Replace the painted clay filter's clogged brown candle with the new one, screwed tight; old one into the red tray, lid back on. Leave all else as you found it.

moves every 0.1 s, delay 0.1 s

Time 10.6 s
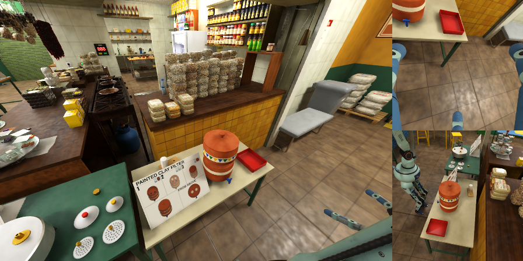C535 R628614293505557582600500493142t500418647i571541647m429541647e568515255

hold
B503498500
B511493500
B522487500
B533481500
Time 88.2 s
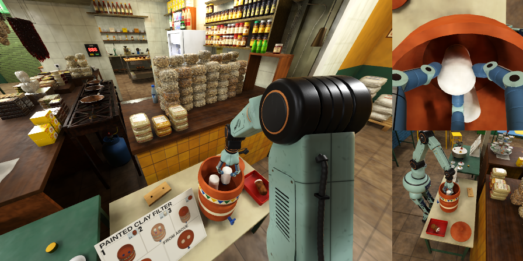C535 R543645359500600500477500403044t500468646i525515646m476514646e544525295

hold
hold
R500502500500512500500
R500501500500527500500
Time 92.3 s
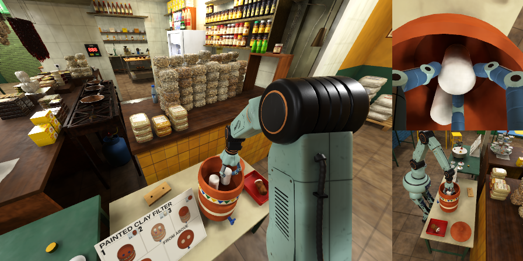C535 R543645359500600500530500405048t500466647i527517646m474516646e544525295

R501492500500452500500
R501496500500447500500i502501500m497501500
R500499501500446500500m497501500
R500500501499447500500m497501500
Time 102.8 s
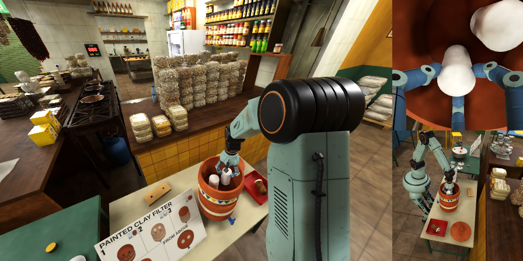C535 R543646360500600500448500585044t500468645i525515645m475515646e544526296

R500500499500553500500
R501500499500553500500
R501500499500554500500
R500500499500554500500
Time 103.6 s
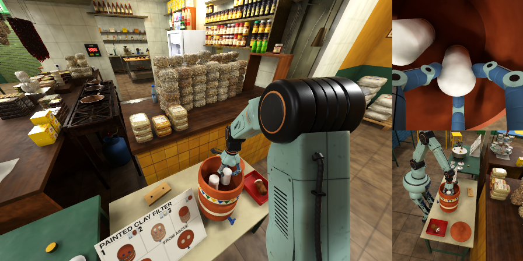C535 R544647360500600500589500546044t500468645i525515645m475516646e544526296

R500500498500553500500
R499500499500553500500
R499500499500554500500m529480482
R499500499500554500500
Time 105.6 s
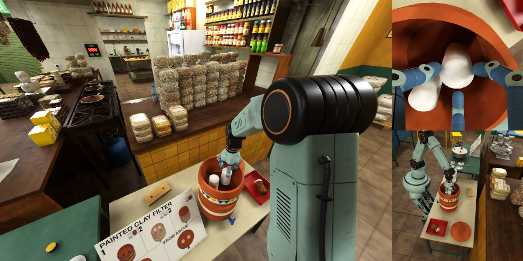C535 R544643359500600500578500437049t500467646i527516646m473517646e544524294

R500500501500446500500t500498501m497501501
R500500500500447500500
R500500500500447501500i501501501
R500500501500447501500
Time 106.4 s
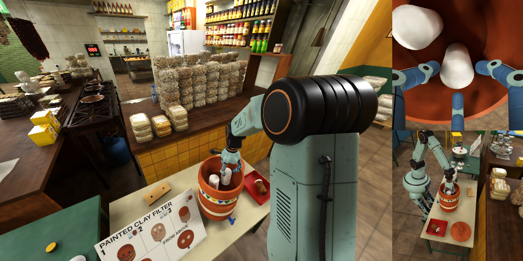C535 R543643360500600500558500582055t500465647i531518647m469518647e544524294

R500500500500447500500
R499500500500447500500
R499500500500446500500
R499500500500446500500
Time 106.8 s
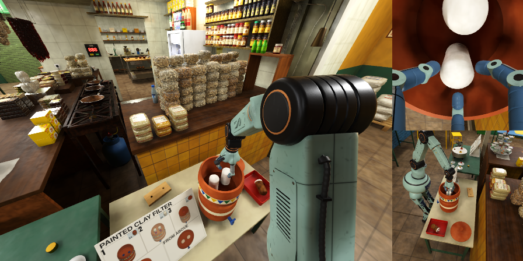C535 R543643360500600500480500598055t500465647i531518647m469518647e544524294

R500500500499446500500
R500500499499446500500
R500500499500446501500
R500501499500447501500
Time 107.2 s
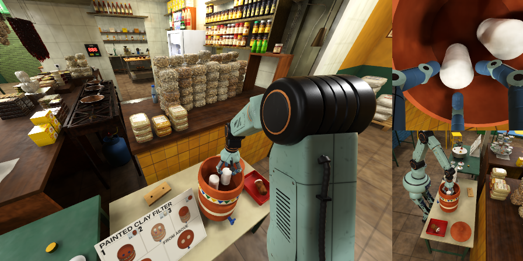C535 R543643359500600500415500552055t500465647i531518647m469518647e544524294

R500503500500446500500
R499505500500449500500
R499507499500457500500
R500508499500468500500t500505500i495497500m505497500
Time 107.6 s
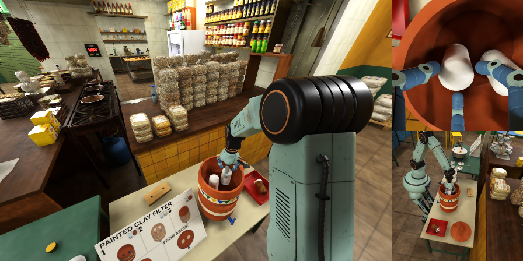C535 R543644359500600500403500477055t500465647i531518647m469518647e544525294

R501506500500482500500t500502500
R500504500500494500500t500500499i495497500
Rt500499500i495497500m501499500
Rt500502499i498499499m502499499
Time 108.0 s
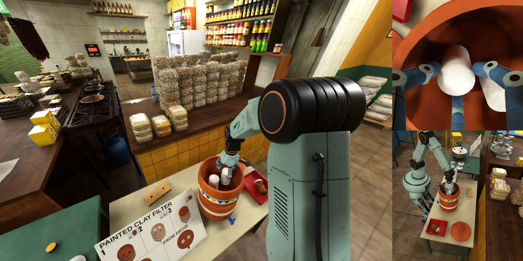C535 R543646359500600500411500455049t500465646i527516647m473516647e544525296

Rt500513497i487492495m514492495
Rt500523492i475486487m526485487
R500500500500502500500t500529488i468481480m533481480
R500500500500512500500
R500500500500525500500m531481481
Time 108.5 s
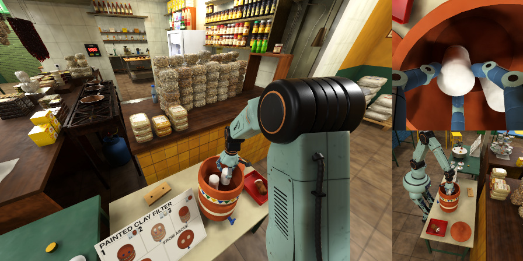C535 R543647359500600500409500459044t500468646i525514646m475515646e544526296

R500500500500539500500
R500500501500549500500
R500500501500553500500
R500500500500553500500
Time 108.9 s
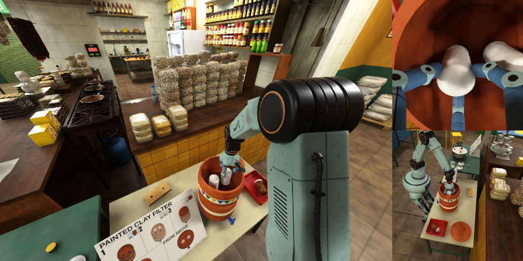C535 R543647359500600500402500519044t500468646i524514646m475515646e544526296

R501500500500554500500
R501500500500554500500
R501500500500555500500m530479481
R501500500500554500500
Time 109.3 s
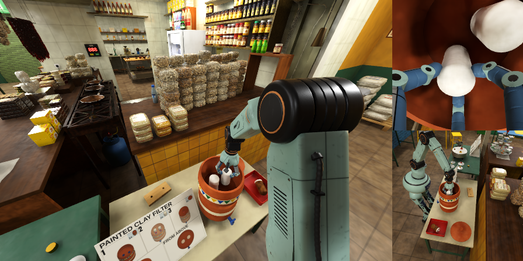C535 R543647360500600500448500585044t500468646i524515646m475516646e544526296

R501500499500553499500
R501500499500553499500
R501500499500554500500
R501500499500555500500
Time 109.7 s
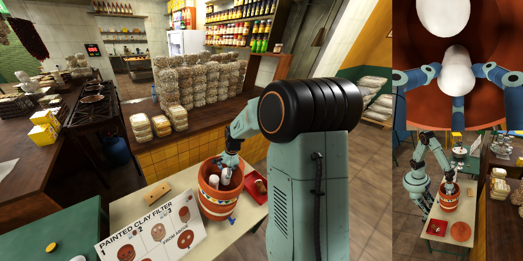C535 R543647360500600500526500597044t500468646i524515646m475515646e544526296

R500500498500554500500
R500500498500553500500
R500500498500553500500
R500500498500554499500
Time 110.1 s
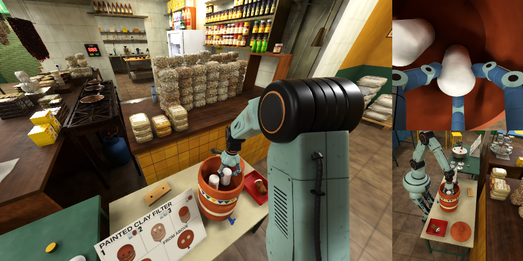C535 R544647360500600500588500547044t500468646i524515646m475515646e544526296

R499500498500554499500
R499500498500554500500
R499500498500553500500
R499500498500554500500
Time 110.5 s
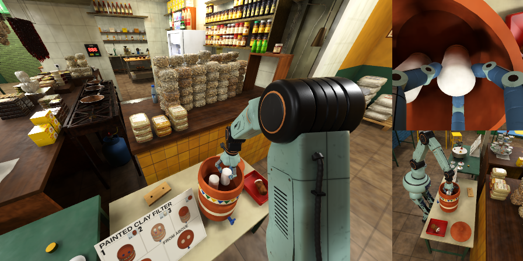C535 R544647359500600500595500468044t500468646i525515646m475515646e544526296

R499500499500554500500
R498500499500552500500
R498500499500544499500
R499500499500531500500t500520492i476485487m523483487
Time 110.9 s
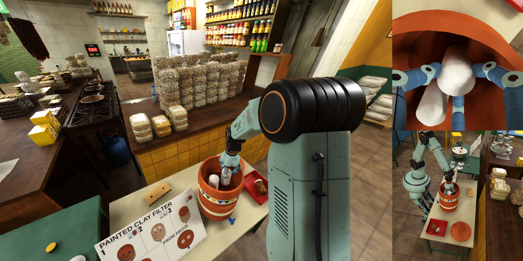C535 R544647359500600500544500410044t500468646i525515646m475515646e544526296

R499500500500518500500t500507498i491495497m508494497
Rt500499500i501501500m499501500
R499500500t500497500i502502500m497502500
Rt500497500i502502500
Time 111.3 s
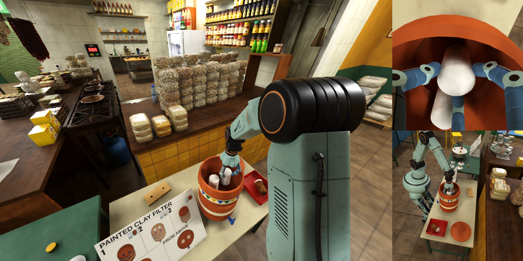C535 R543647359500600500522500402047t500466646i526515647m474516646e544526296

Ri501501500
R500499500500498500500t500500499
R500495500500488500500t500502500
R500491500500475500500
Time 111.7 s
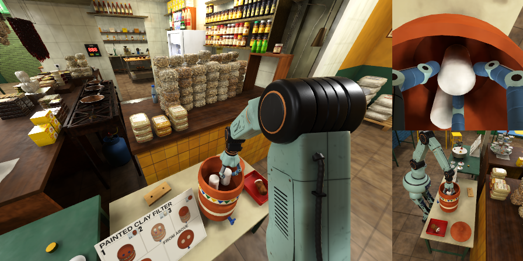C535 R543647359500600500526500403051t500464646i528517647m472517646e544525296

R501491500499461500500
R501493501499452500500
R500496501500447501500t500499500i502501500m498501500
R500499501500447501500i503501500m497501500
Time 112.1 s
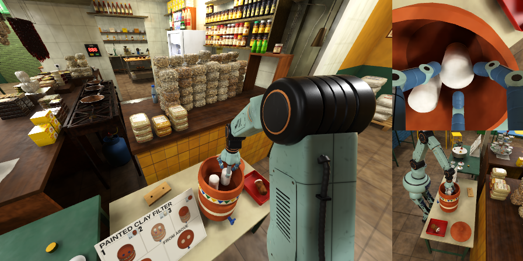C535 R544643359500600500577500437050t500466646i528517647m472517646e544524294

R501500501500446500500
R500500501500447500500
R500500500500447500500t500499500
R500500500500445500500
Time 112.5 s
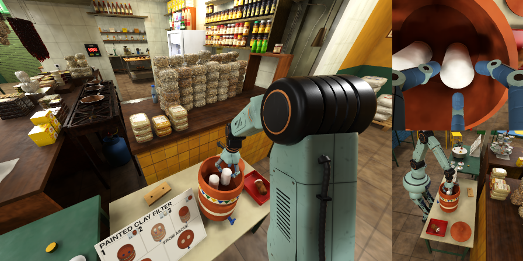C535 R544643359500600500599500513055t500465646i531518647m470518646e544524294

R500500501500447500500
R499500501499446500500
R499500500499447500500
R500500500500447501500
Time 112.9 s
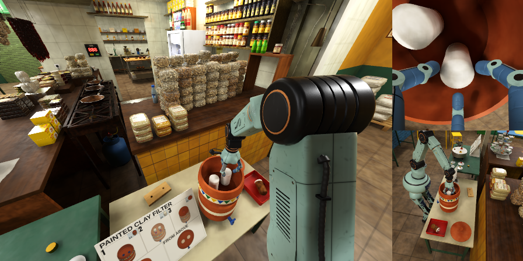C535 R543643360500600500557500582056t500464646i531518647m469518646e544524294

R500500500500447501500
R499500500500447500500
R499500500500446500500
R499500500500446500500
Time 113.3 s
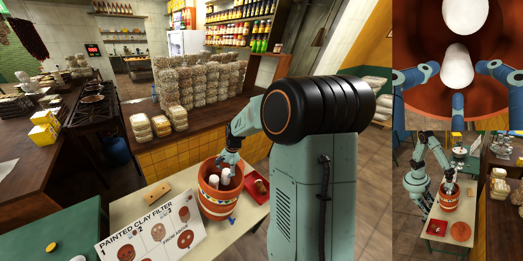C535 R543643360500600500480500598056t500464646i531518647m469518646e544524294

R499500500500447500500
R500500499499447500500
R500500499499446500500
R500501500500447500500
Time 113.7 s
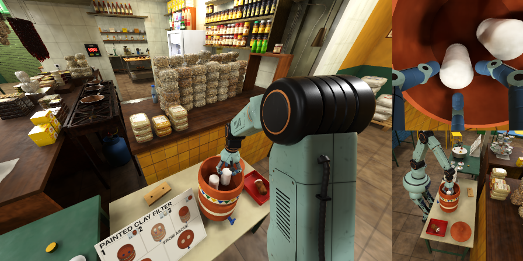C535 R543643359500600500415500552056t500464646i531518647m469518646e544524294

R500503500500446500500
R500505499500447500500
R500507499500456500500
R500508500500469500500t500504500i496497500m504497500
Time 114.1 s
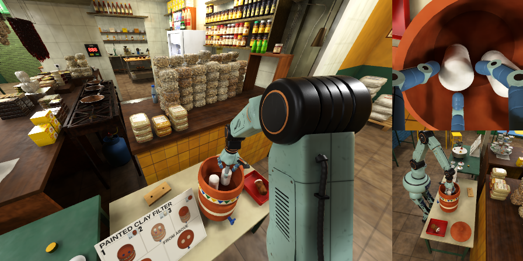C535 R543645359500600500403500476056t500464646i531518647m469518646e544525294

R500506500500483500500
R500504500i496497500
R500502499500499500500t500498500i495498500m504498500
Ri495498500m499500500
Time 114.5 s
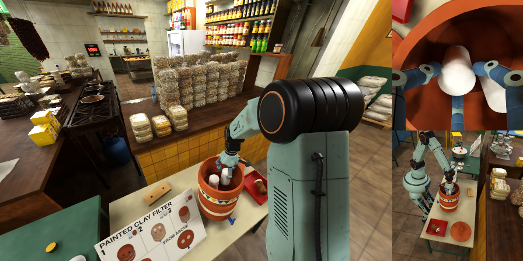C535 R543647359500600500411500455049t500466646i527515647m472516646e544526296

Rt500510498i488494496m511493496
Rt500521493i477487488m524486489
R500500501500503500500t500529488i468482480m533481481
R500500501500513500500m532482481
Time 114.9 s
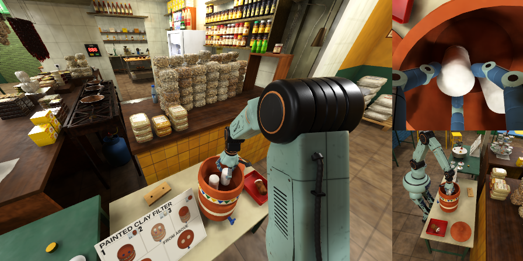C535 R543647359500600500410500455045t500467646i524514646m474515646e544526296

R500500501500526500500t500526489
R500500501500540500500
R500500501500550500500
R500500501501554500500
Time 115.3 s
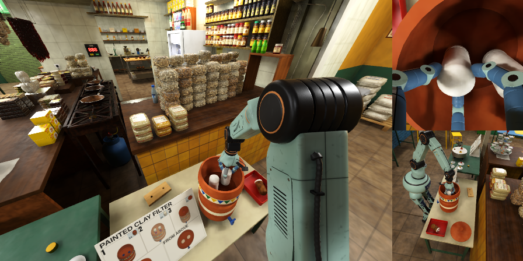C535 R543647359500600500400500501044t500468646i524514646m475515646e544526296

R500500500501555500500
R500500500500555500500
R501500500500555500500
R501500500500555500500
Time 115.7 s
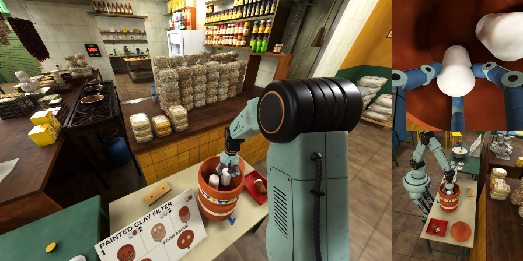C535 R543647360500600500434500575044t500468646i524514646m475515646e544526296

R501500500500555500500
R501500500500555500500
R501500499500554500500
R501500499500556499500
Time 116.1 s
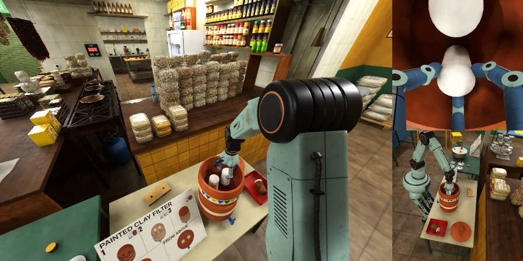C535 R543647360500600500512500599044t500468646i524514646m475516646e544526296

R501500499500555499500
R501500498500555500500
R500500498500555500500
R500500498500555500500
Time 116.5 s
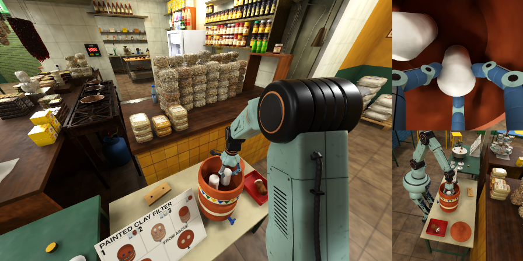C535 R544647360500600500582500557044t500468646i525514646m475516646e544526296

R500500498500554500500
R500500498500549500500
R499500498500544499500
R499500498499536499500
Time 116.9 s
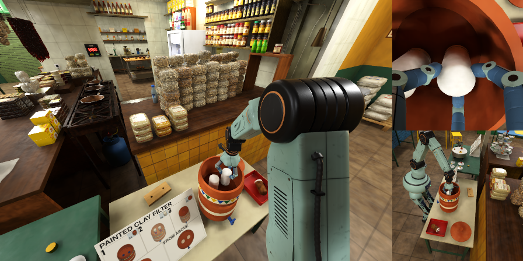C535 R544647359500600501599500483044t500468646i525514646m475516646e544526296

R499500498500528500500i469483481m530480482
R499500499500523500500
R499500499500520500500
R499500499500517500500
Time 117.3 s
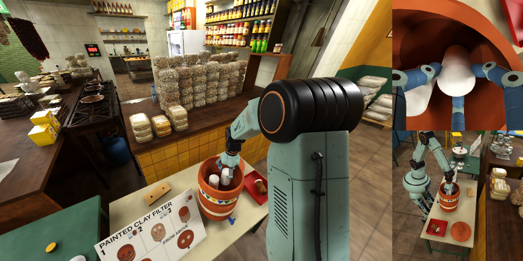C535 R544647359500600500583500444044t500468646i525514646m475516646e544526296

R499500499500514500500
R499500499499511500500
R499500499499509500500i467484481
R499500499500508500500
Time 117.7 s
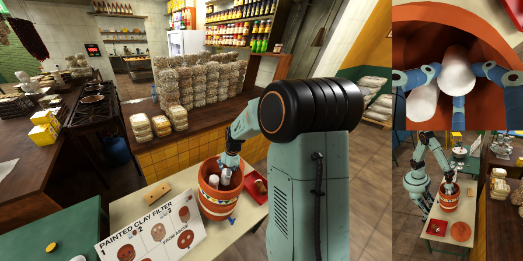C535 R544647359500600500570500429044t500468646i525514646m476516646e544526296

R499500499500507500500
R499500499500507500500
R499500499500506500500
R499500499500505500500i467486481m528478482
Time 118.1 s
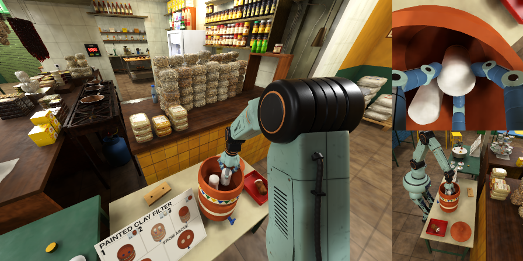C535 R544647359500600500562500422044t500468646i526513646m476516646e544526296

R499500499499506500500
R499500500499506500500
R499500500500506500500
R499500499500506500500
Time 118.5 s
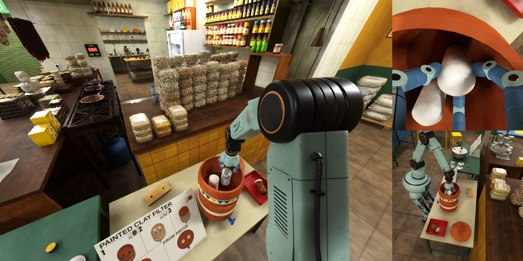C535 R543647359500600500556500417044t500468646i526514646m476516646e544526296

R499500499500506500500
R499500499500506500500
R499500499500506500500
R500500500499506500500i465488481m526476482
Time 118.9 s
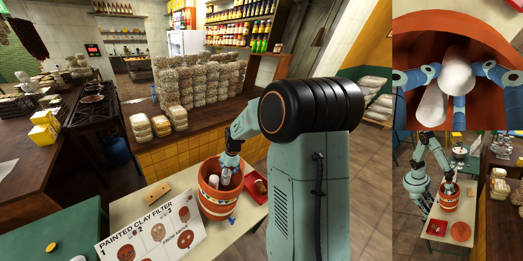C535 R543647359500600501549500413044t500468646i526513646m477517646e544526296

R500500500499505500500
R500500500500504500500
R500500499500504500500
R500500500500500500500t501526489i464491481m525474482
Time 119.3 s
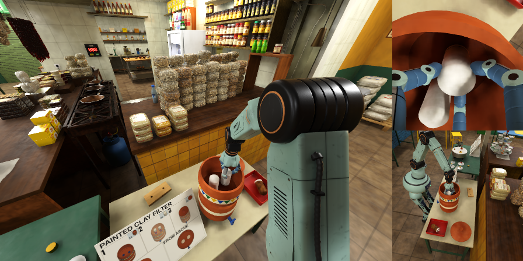C535 R544647359500600500545500411044t500468646i527512646m477518646e544526296

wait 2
Rt501526489i463491481m524473482
hold
Rt501523490i466489482m525477483
Rt500511497i484495495m512490495
R500499499499501500500t500499500i500500501m500501500
R500496499t500497500i502501500m498501500
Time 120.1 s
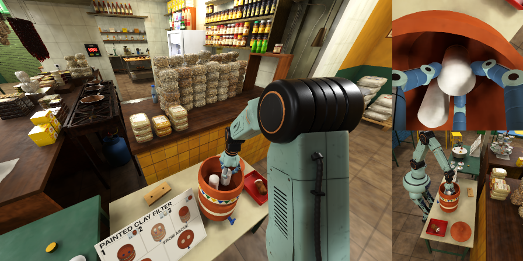C535 R543647359500600500547500412045t500468646i527512646m477518646e544526296

R500491500t500496500i503503500m496502500
R501483500501501501500t500495500i505505499m492502500
R501476501i505506499m492501500
R503471505504501500500t500499501i503504500
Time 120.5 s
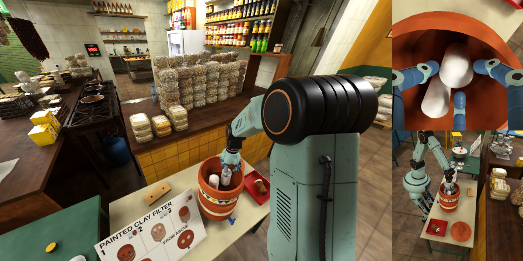C535 R544642359500600500546501411056t500462646i532516647m471520646e544524294

R505467510509502499500m498499500
R510469515514498498500t500501500i499500500
R514475522519491496500i499500500m500499501
R518481529522486493500
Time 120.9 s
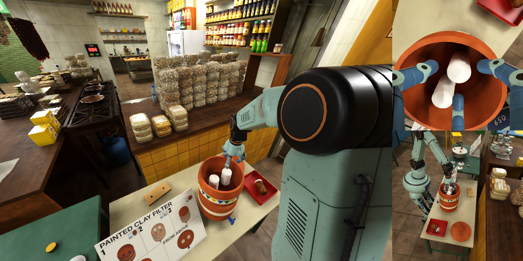C535 R547628365502599517548514414060t500462647i533519646m468519646e545520284

R521488534523484491500
R523497539521483489500
R524505543516481487500
R524517545511480485500
